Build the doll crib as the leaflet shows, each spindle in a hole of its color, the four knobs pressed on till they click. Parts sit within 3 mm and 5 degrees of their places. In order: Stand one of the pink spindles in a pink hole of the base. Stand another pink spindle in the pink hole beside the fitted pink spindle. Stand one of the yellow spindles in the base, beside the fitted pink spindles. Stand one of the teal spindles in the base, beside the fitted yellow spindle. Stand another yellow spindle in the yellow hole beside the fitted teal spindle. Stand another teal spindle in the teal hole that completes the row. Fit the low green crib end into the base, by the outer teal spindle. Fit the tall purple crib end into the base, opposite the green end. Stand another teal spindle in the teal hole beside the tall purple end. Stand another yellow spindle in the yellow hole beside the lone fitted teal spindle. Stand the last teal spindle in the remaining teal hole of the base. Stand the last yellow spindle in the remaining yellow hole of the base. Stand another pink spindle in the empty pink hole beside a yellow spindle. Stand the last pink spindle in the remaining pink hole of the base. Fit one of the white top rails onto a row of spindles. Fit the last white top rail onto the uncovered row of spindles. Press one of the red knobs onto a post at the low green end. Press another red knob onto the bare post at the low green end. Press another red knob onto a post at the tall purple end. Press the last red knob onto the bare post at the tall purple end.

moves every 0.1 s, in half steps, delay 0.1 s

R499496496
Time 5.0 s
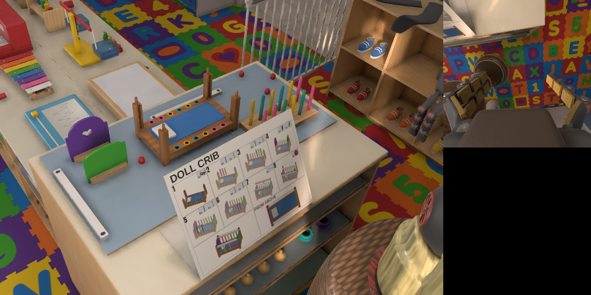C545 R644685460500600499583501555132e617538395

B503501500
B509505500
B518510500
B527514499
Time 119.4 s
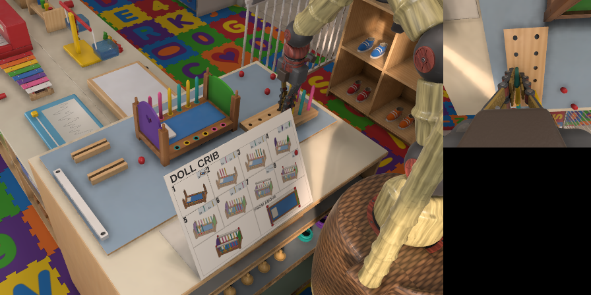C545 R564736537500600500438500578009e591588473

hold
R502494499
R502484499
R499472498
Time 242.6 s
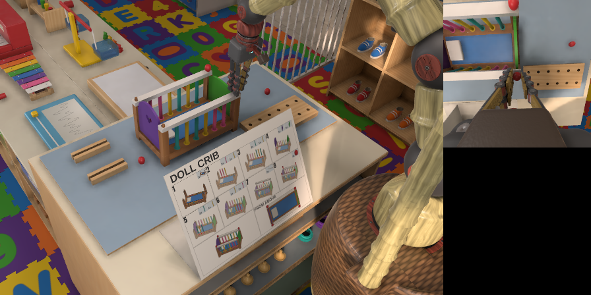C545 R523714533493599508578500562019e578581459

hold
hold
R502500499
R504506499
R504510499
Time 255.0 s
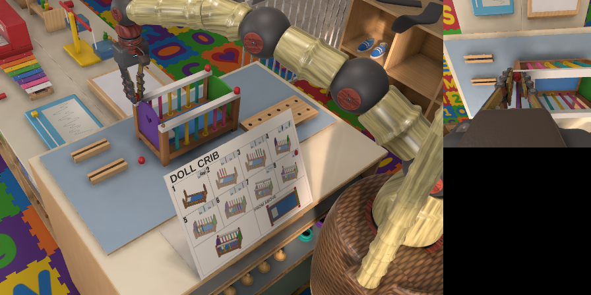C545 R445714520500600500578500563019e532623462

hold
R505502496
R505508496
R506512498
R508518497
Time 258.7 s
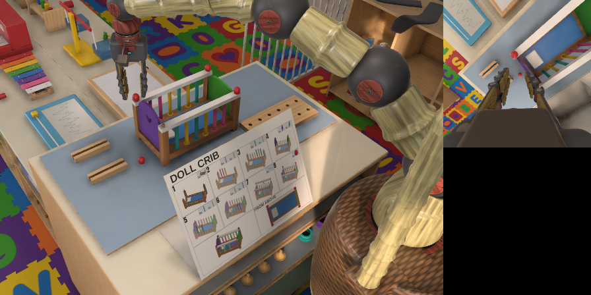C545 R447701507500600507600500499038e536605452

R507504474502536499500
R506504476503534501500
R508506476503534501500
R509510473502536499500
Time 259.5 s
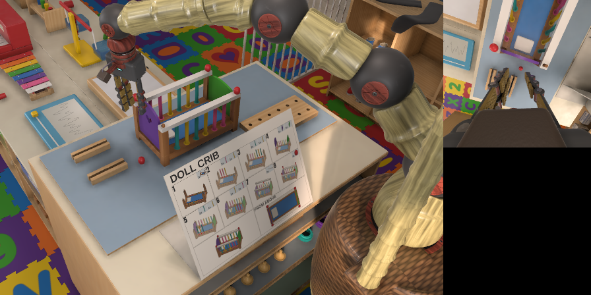C545 R448707496506599510585500447038e535603445

R508550476502534499500
R505568479502530499500
R505586485501522497500
R503594490502514499500
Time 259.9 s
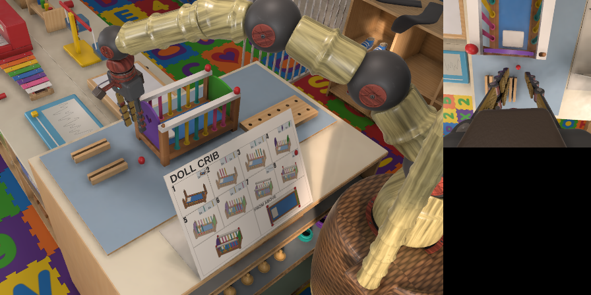C545 R449720491510599509570500428038e532608444

R504588494501508502500
R505572496
R504550499
R504534499
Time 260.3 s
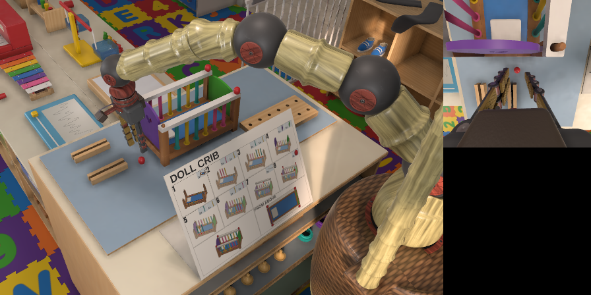C545 R449739490510599509566500425038e528618445

R502520499500500500500
R502512499
R502506499
R504500499
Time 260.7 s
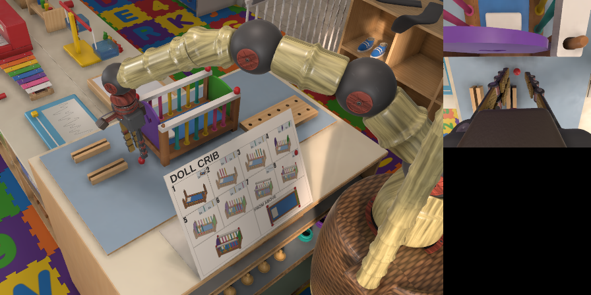C545 R449744490511599509566500425038e526622446

hold
hold
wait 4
R504496500
R505496502
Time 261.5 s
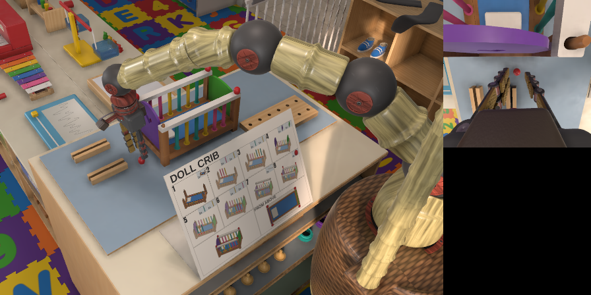C545 R449744490511599509566500425038e526622446

hold
hold
hold
R504504500
R508516504
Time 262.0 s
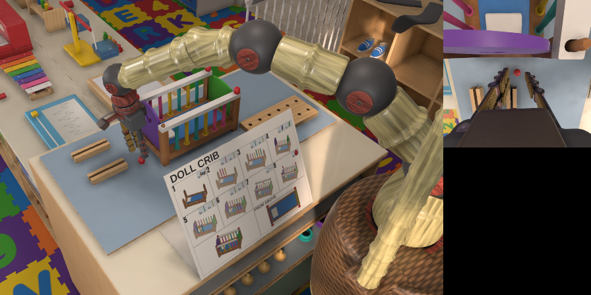C545 R450744491511599509566500425038e526622446

R508532504
R504538500
R504534499
R502518499
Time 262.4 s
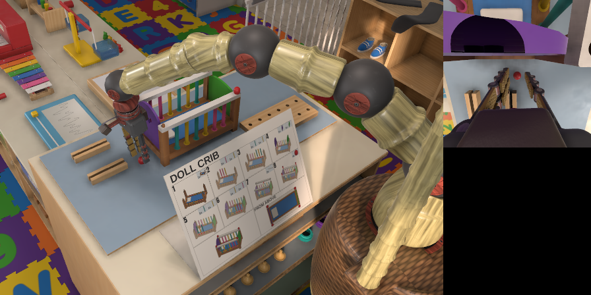C545 R450751491511599509566499425038e525627447

R502504499
R504498499
R504496499501500502462
hold
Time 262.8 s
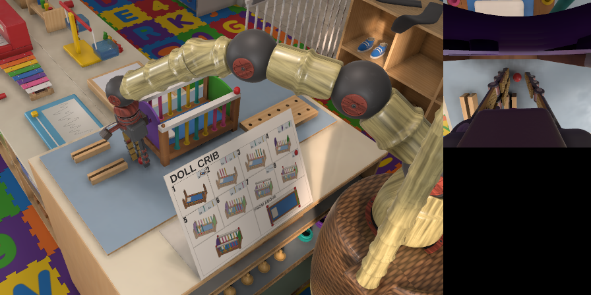C545 R450754491511599509566500425038e525628447

R502496499500500500500
hold
hold
hold
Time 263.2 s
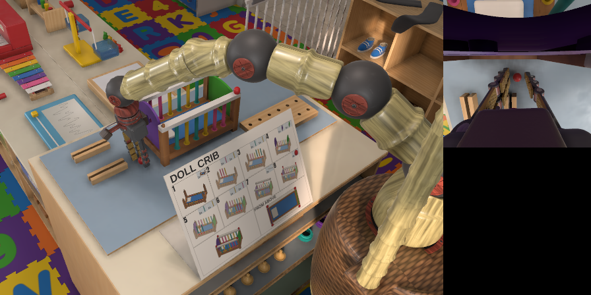C545 R450754491510599509566500425035e525629447

hold
hold
hold
hold
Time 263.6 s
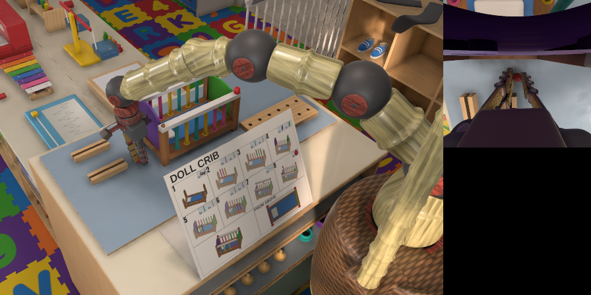C545 R450754491510599509566500425020e525628447

R504494499
R504484499
R504472499
R504448499
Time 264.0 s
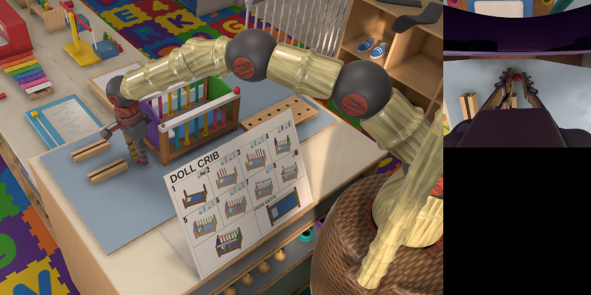C545 R450753491510599509566500425019e525628447

R504428500500498500500
R504406500500494500500
R506396500500492500500
R510388498499486498500
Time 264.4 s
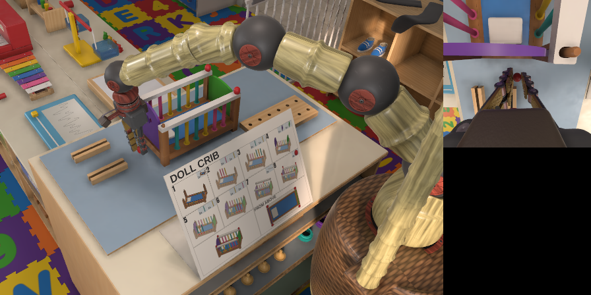C545 R451740491510599510567501426019e528618446

R514390497499480498500
R516398498499474498500
R516410498499468498500
R518426498500466500500
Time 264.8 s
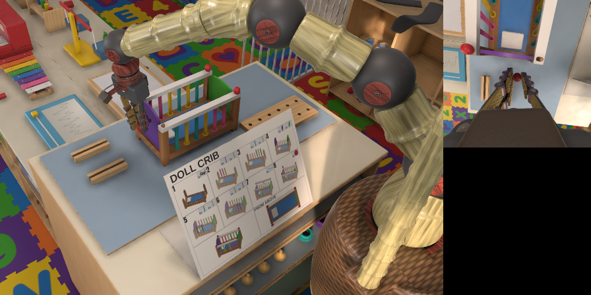C545 R453717491508599511577500437019e535604443

R519442499500464500500
R519454499502464499500
R518464498502466499500
R518472498500466500500
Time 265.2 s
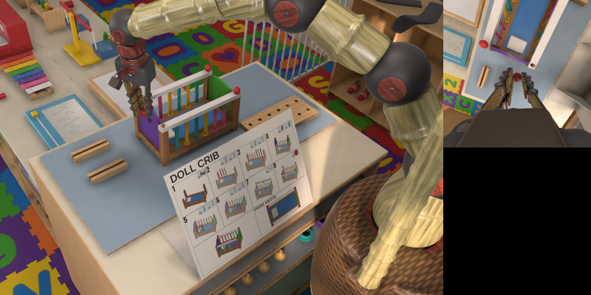C545 R456704491505599513591501460019e541594440

R518478498499466498500
R519482499499466498500
R519486499500464500500
R520490497500464500500
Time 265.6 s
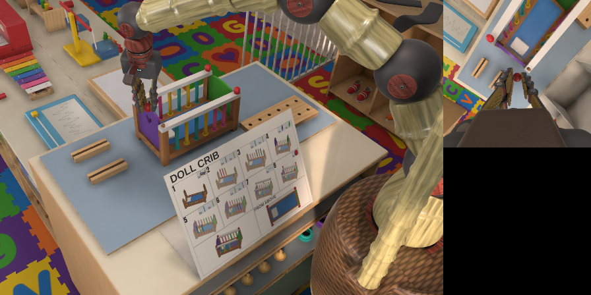C545 R459700490502599514599500485019e546589439

R518492498500466500500
R518496498500466500500
R518500498500466500500
R518502498500466500500
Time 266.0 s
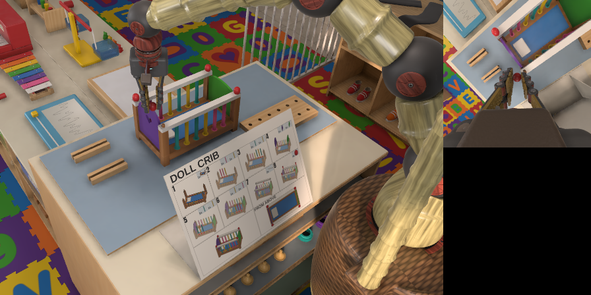C545 R463699490498599514599500512019e550585438

R518502498500464500500
R518504498500464500500
R520504497500466500500
R518508498500468500500
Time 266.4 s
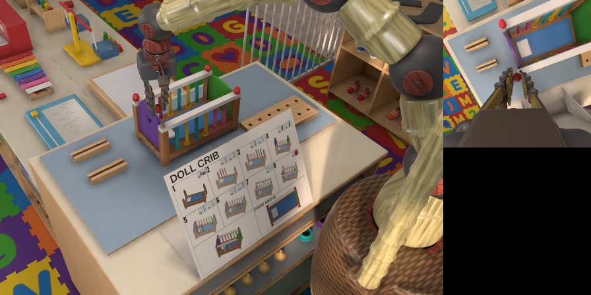C545 R466700490495599513593500538019e553582438

R516506498500470500500
R515506499500474500500
R512506498500480500500
R508510499500488500500
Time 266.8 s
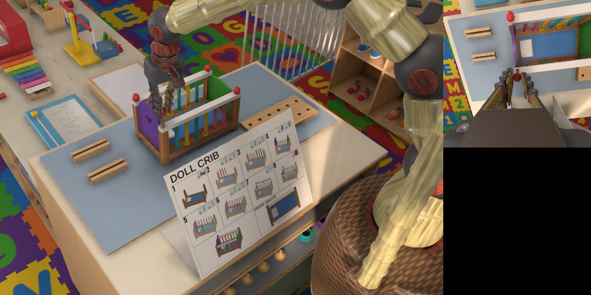C545 R469702489492599511582500558019e556581438

R506510500
R504506499
hold
hold
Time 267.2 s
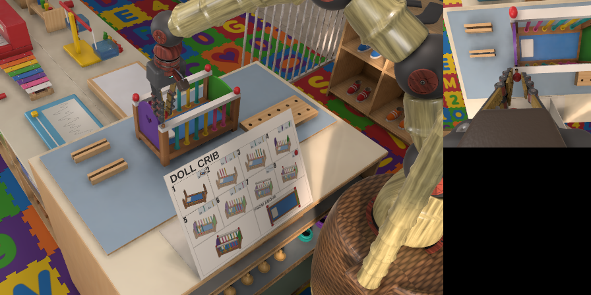C545 R470705489492599511579500562019e555582438

hold
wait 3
R501502502
R501510502501498502500
R501522502
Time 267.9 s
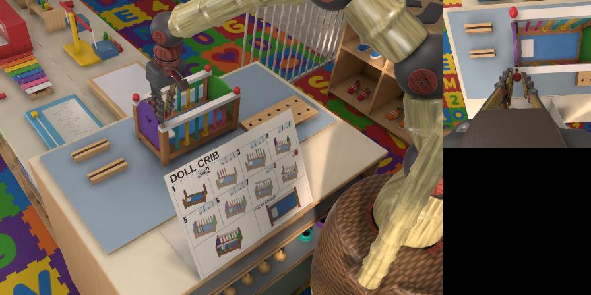C545 R470705489492599511579500562019e555582439

R501526502500500500500
R501524502
R502516499
R504512499
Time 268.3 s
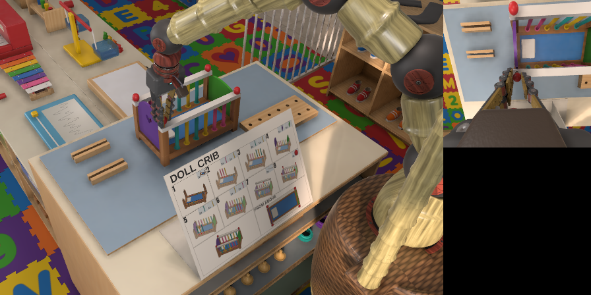C545 R469711490492599511578500562019e553585440

R504508499
hold
hold
hold
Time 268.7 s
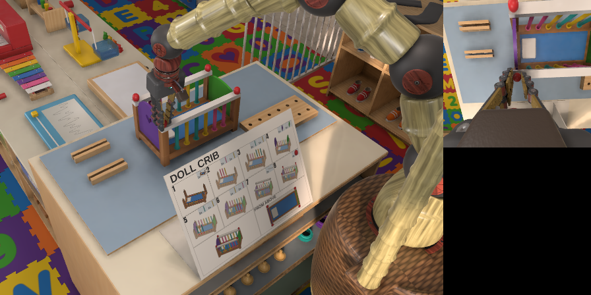C545 R469714490491599511578500562019e552586440

R504500499
R504506499
R506510498
R506514498
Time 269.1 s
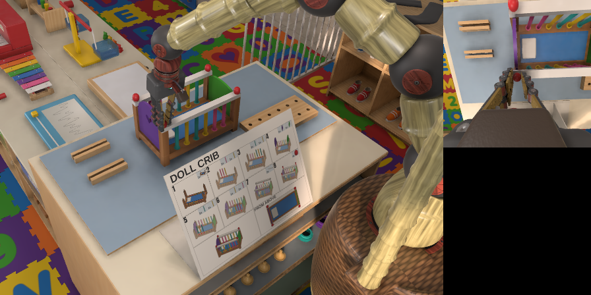C545 R469714490491599511578500562019e552586440

R506520498
R506518498
R506518498
hold
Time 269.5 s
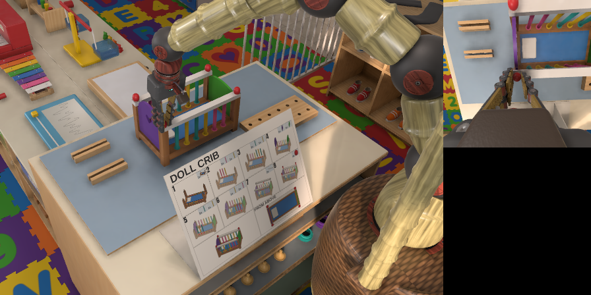C545 R469715490491599511578500562019e552586441

hold
R504512500
R504508500
R503502501
R503498501500500500511
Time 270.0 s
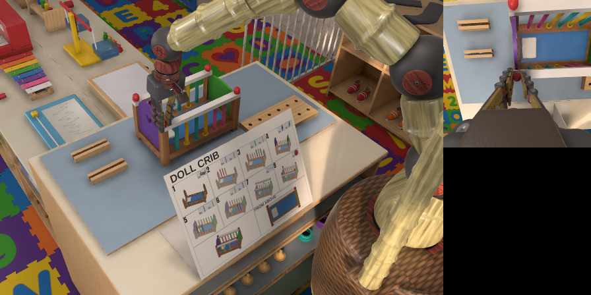C545 R469715490491599511578500562019e551587441

hold
hold
hold
hold
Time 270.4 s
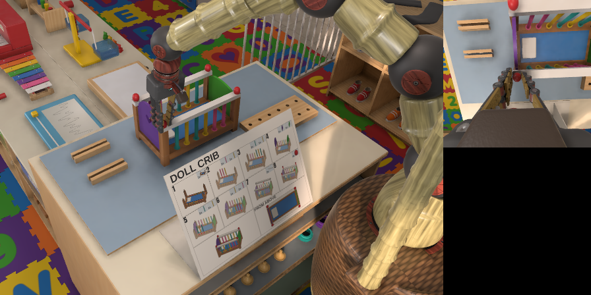C545 R469715490492599511578500562027e552587441

hold
R504496499
R504486499
R504472499
